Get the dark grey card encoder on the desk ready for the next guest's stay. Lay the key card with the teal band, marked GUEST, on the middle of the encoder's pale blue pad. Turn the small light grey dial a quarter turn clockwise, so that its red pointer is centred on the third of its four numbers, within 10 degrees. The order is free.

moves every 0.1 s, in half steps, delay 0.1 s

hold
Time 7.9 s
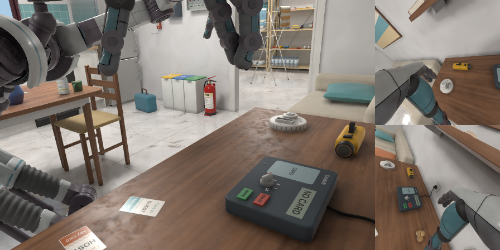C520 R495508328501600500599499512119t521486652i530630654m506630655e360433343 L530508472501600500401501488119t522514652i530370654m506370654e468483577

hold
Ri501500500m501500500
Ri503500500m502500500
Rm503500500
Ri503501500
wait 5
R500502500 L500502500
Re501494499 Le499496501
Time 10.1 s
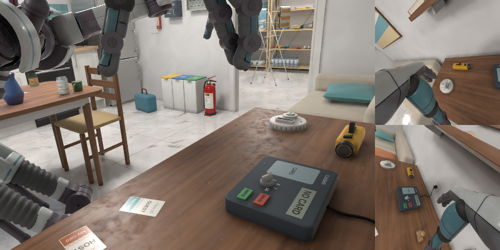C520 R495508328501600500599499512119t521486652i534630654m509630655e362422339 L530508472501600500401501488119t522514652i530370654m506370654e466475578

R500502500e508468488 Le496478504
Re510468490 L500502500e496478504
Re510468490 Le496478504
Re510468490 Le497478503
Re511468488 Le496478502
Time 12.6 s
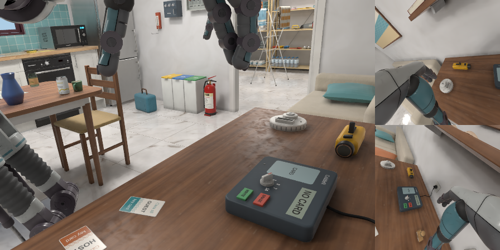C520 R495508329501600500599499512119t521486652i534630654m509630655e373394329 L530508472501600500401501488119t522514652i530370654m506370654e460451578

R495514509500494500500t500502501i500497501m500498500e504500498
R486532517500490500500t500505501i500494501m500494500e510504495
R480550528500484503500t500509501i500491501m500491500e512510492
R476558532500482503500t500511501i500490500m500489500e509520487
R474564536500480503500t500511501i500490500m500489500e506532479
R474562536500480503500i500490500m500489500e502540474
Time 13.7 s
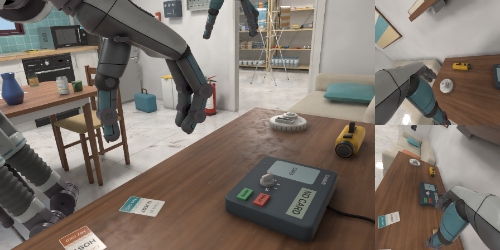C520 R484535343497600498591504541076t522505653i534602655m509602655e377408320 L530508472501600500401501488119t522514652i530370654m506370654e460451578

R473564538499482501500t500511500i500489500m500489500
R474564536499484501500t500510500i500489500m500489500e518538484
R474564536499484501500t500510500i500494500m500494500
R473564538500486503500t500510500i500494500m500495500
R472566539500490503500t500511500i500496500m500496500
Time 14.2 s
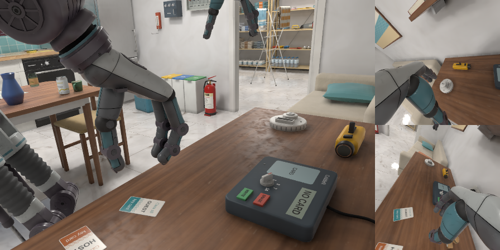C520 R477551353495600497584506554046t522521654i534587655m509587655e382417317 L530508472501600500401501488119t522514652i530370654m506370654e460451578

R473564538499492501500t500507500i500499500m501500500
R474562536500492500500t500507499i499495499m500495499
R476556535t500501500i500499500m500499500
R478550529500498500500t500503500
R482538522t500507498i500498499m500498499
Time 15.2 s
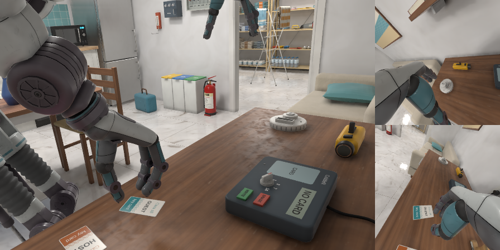C520 R469572364494600496581507559031t521532653i534583655m509583654e397422318 L530508472501600500401501488119t522514652i530370654m506370654e460451578

hold
R496520519
R491542536
R487554543e563522515
R491550536e553530511
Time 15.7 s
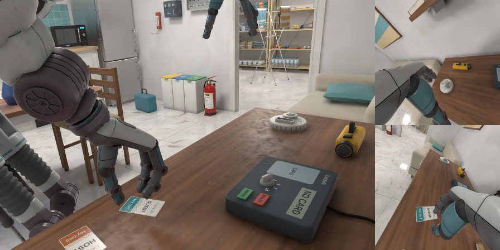C520 R467578370494600496581507559031t521532653i534583655m509583654e406424321 L530508472501600500401501488119t522514652i530370654m506370654e460451578

R495540523
R496530513
R497524506
R499522504
R500516503
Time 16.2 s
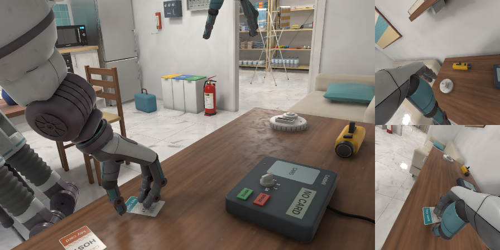C520 R466586373495600496581507559031t521532653i534583655m509583654e412430321 L530508472501600500401501488119t522514652i530370654m506370654e460451578

hold
hold
hold
Ri501503501
R492506503
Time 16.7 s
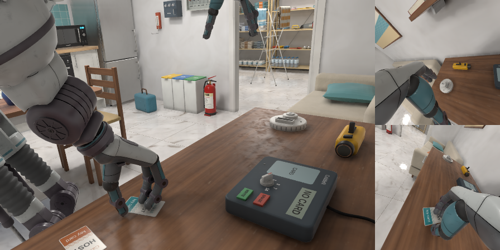C520 R467586374495600496581506559030t521532653i533581654m509583654e411431321 L530508472501600500401501488119t522514652i530370654m506370654e460451578

R478504515m500500501
R460502528i501504501
R442502542e535482524
R434502550e542484528
R437504550e542490525
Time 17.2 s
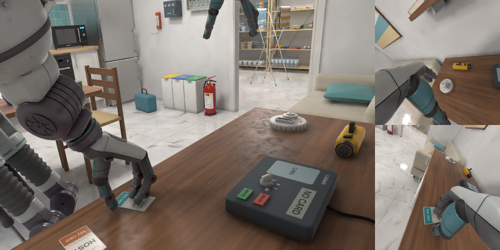C520 R457586381495600496581506559031t521532653i534584655m509583655e416428324 L530508472501600500401501488119t522514652i530370654m506370654e460451578

R445504542e532498519
R457504531e524498512
R468504522m500500499
R483504512i500501501
R490504505
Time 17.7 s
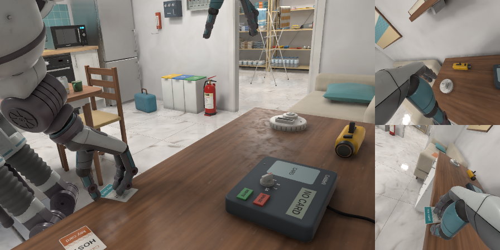C520 R448586389495600496581506559031t521532653i534584655m509583654e421427327 L530508472501600500401501488119t522514652i530370654m506370654e460451578

hold
Ri500501500
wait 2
R490492507507504490500
R479484516513512480500
R471486519519522471500i500499500e402558438
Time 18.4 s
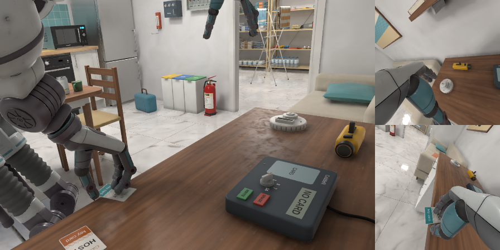C520 R447585390499600499582501557031t521532653i534584655m509583654e413431322 L530508473501600500401501489119t522514652i530370654m506370654e460451578

R472494515519530465500e410576444 L497496497
R475504512517536464500e412598448
R479508511516540463500e415612454 L503500500
R479512511514542464500 L501504501
R476512511510540463500
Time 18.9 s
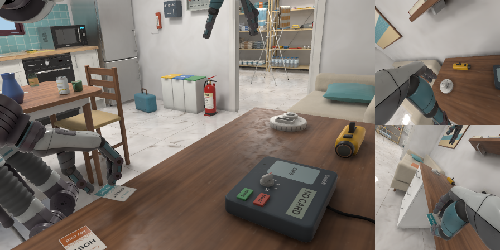C520 R442585394529595510590469531031t522532653i534583655m509583654e392454310 L530508472501600500401501488119t522514652i530370654m506370654e460451578

R479514511506540462500
R482516511504542460500
R488518510503542462500
R495520512500542462500e385672530
R500520511496542463500
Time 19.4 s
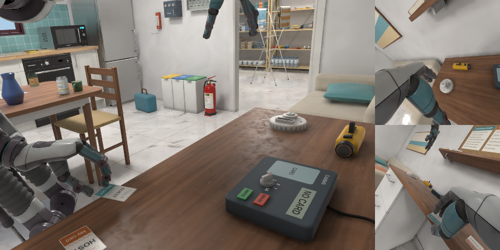C520 R439588395559581499581441498031t522532653i534583655m509583654e365492309 L530508472501600500401501488119t522514652i530370654m506370654e460451578

R505520513494542465500
R507518510492538468500
R514516505492532473500
R523508499492524479500
R530504495495516485500
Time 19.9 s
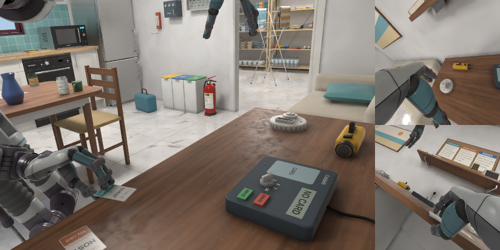C520 R441591396574562473558421479031t522532653i534583655m509583654e347525324 L530508472501600500401501488119t522514652i530370654m506370654e460451578

R521502495497508492500
hold
hold
hold
Rt500504500i500496500m500497501
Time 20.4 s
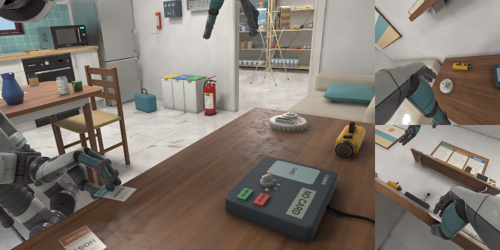C520 R445591395576557468553418478031t522532653i534583655m509583654e346528326 L530508472501600500401501488119t522514652i530370654m506370654e460451578

Rt500505500i500494500m500496501
Rt500505500i500494500m500495500
Rt500505500i500494500m500494500
Rt500505500i500494500m500494500
Rt500504500i500494500m500495500
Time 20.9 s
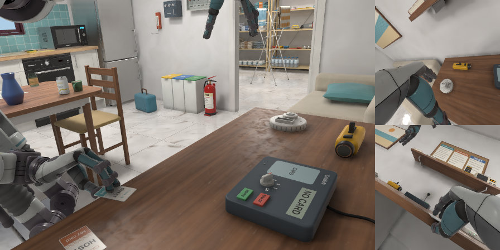C520 R445591395576557468553418478017t522539653i534576655m509577655e346528326 L530508472501600500401501488119t522514652i530370654m506370654e460451578

Rt500505500i500493500m500494500
Rt500505500i500493500m500494500
Rt499505500i500499499m500494500
Rt500503499i499496498m500498498
Rt500507498i499495498m500497498
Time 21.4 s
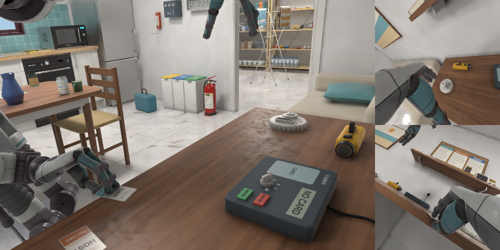C520 R445591396576557468552418478008t522542654i534570655m509571656e346528326 L530508472501600500401501488119t522514652i530370654m506370654e460451578

Rt501510496i499494498m500495496
R500490500i499494498
R500470500m499494497
R504452498t500506498i499494498
R510440498500500503500t500504499i499494498m499497499
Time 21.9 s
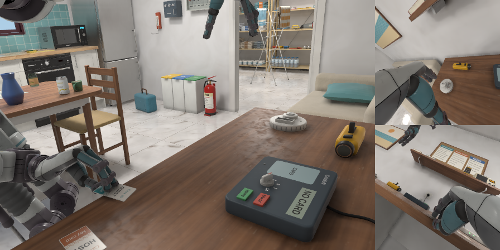C520 R445587395576557468553418478000t522548652i534568654m509568653e347525325 L530508472501600500401501488119t522514652i530370654m506370654e460451578

R527438495502500504500m500499500e529466475
R546440491503500506500i499497499e540464474
R559450489503500508500m500498499e543468477
R559458489503500508500t501504499e538474483
R538476492e526484489
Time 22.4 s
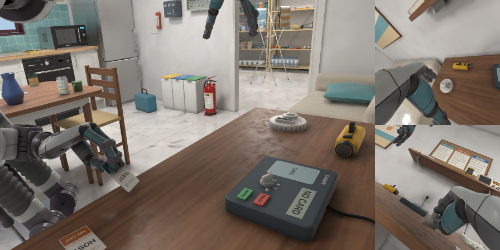C520 R454573394573561469557421477000t522548652i533566654m509568653e356517319 L530508472501600500401501488119t522514652i530370654m506370654e460451578

R520486496501500501500e513492495
hold
hold
hold
R534486499500502500500t500503499
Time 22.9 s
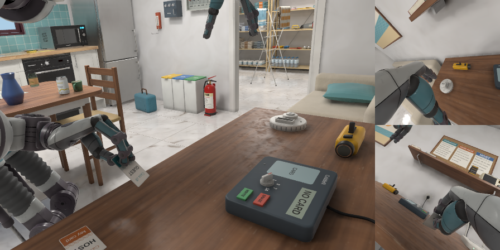C520 R458571393572563470558422476000t522549652i533566654m509568653e357516318 L530508472501600500401501488119t522514652i530370654m506370654e460451578

R571474500500506503500t500502500m500499500
R606462500502510504500t500501500i500498500e542540520
R618462503502510504500t500501500e552550526
R627462501502510504500e559556533
R627468501503510506500e562562542
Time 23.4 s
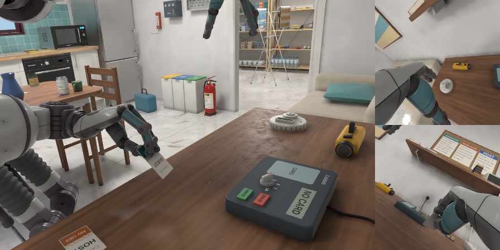C520 R479564393568565466558424471000t522548652i534566654m509568654e367527324 L530508472501600500401501488119t522514652i530370654m506370654e460451578

R630472501504510504500e570562548
R632478502503510503500e577560552
R632486502503510503500e583558558
R632492502503510503500t500501500e587552562
R633500501504510504500e587546565
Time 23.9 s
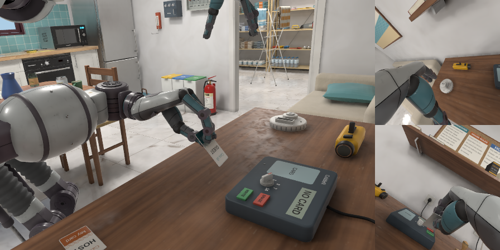C520 R511559393562568461558427464000t521548652i534566654m509568654e387542338 L530508472501600500401501488119t522514652i530370654m506370654e460451578

R630504501503508503500e587538568
R619508501503508503500e582530565
R602512502503508503500m500499500e571522558
R578510501
R554510501501502501500
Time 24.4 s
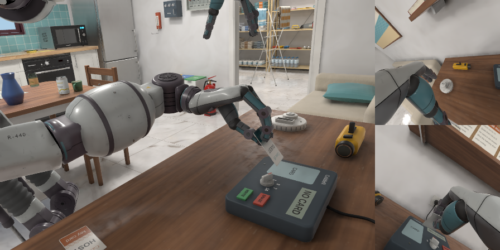C520 R540561393556572458557430457000t521547652i534565654m509568654e406549354 L530508472501600500401501488119t522514652i530370654m506370654e460451578

R528506499500502500500t501502500
R511502500 L499498499
hold
Rt500503499m500498499
hold
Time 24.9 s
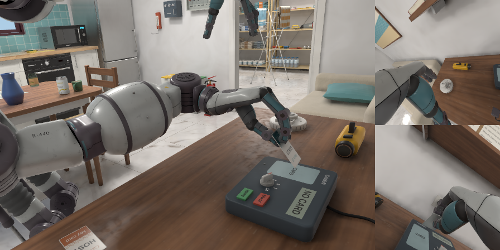C520 R546562393555572457557430456000t522548653i534565654m509568654e408550356 L530508472501600500401501488119t522514652i530370654m506370654e460451578

hold
R521524498497502497500
R538546497496504493500m500498500
R534560502496504493500e515518533
R516552507497502494500e506514522 L501502501
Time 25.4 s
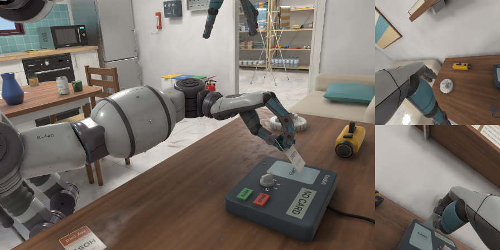C520 R550568392556570455554428456000t522548653i534565654m509567654e410553361 L530508472501600500401501488119t522514652i530370654m506370654e460451578

R497542509e498512514
R489534509e492512512
R492520506e495506506
hold
hold
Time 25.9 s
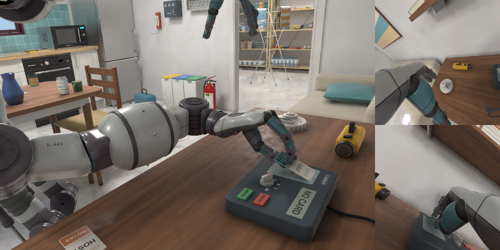C520 R550576394557568454553427457000t521546653i534566655m509567654e410554363 L530508473501600500401501488119t522514652i530370654m506370654e460451578

hold
hold
R501498499510502512500t500502500i500499500m500499500
R501494499518502525500t500501500i500499500m500499500
R501490499524500530500t500500499i500501500m500501500
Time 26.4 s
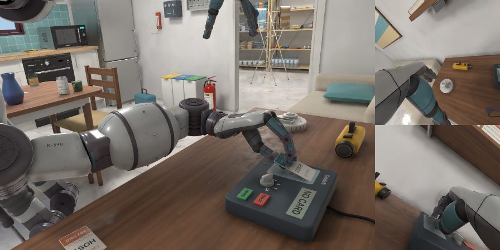C520 R550576394554572456556431454002t521545653i534566655m509568655e410554363 L530508472501600500401501488119t522514652i530370654m506370654e460451578

R497496500525500532500t500500499
R497498500525500532500i500501499m500500499
R499498501525500532500t500502499m500499499e524486498
R500500500527500533500t501500499i499504499m500502498
R500500500527500533500t501497499i500511500m499506498
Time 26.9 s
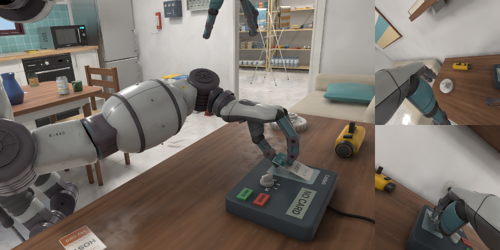C520 R548576395532591473570458443013t521539654i534570655m510574656e415551363 L530508473501600500401501488119t522514652i530370654m506370654e460451578

R501502499528500532500t501493499i500515500m499509498
R501502499525500529500t501492499i499516499m499510498
R500500500518500519500t500492499i499506500m499508499
R497498503t500498500i500500501m500502500
Rt500502501m500498502
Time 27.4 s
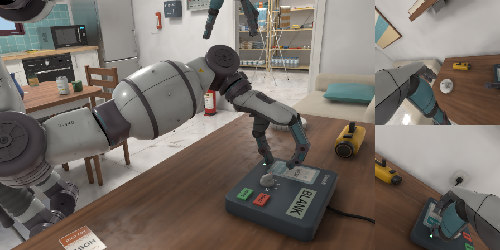C520 R547577396511599491577486437038t522529652i533587654m508587653e420550364 L530508472501600500401501488119t522514652i530370654m506370654e460451578

R499498501t500504501i500498500
hold
hold
hold
R498472496503488506500t500501500i500498500m500498500
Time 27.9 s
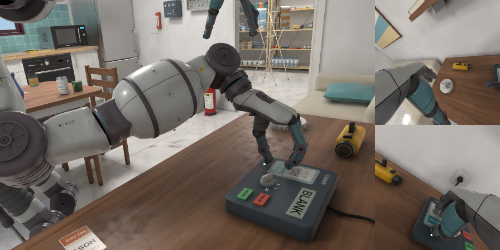C520 R547576396511599492577486437031t522532653i533584655m509584655e420550364 L530508472501600500401501488119t522514652i530370654m506370654e460451578

R496452493506472511500t500503499m500498499
R494454486505448510500t499501500i500499500e485452428
R488484483503428506500 L499500499
R487498479503416503500
R488498481503414503500
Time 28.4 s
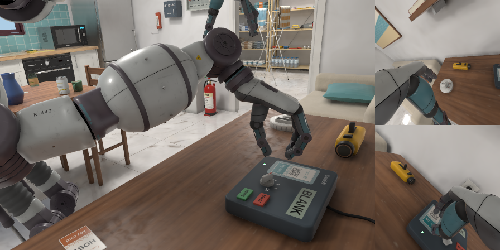C520 R545570394507600497597493478028t521533653i533582655m509582654e415539348 L530508472501600500401501488119t522514652i530370654m506370654e460451578

R488498481503414503500
R488498481503414503500
R488498481504416504500
R489498482503418503500e513440466
R489500482503418503500e527428471
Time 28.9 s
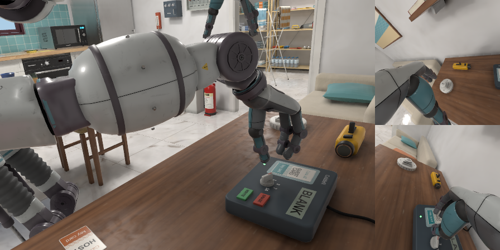C520 R542570389504600500587496549028t521533653i533582655m509582654e412523334 L530508472501600500401501488119t522514652i530370654m506370654e460451578

R491500481503416503500e541440486 L501500501
R491498478502416504500
R489502482500414503500
R491498483500414503500
R491500483497414503500
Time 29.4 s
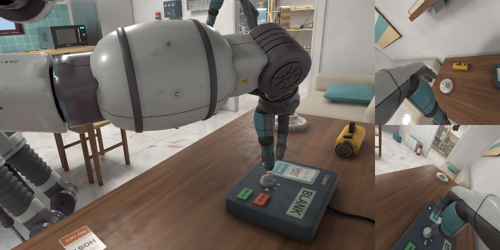C520 R539570385502600502533497594028t521533653i533582655m509582654e424516337 L530508472501600500401501488119t522514652i530370654m506370654e460451578

R490500485497414503500
R490500485497416503500 L500500500
R490498485496422504500
R490502488494432503500
R493510490496448502500
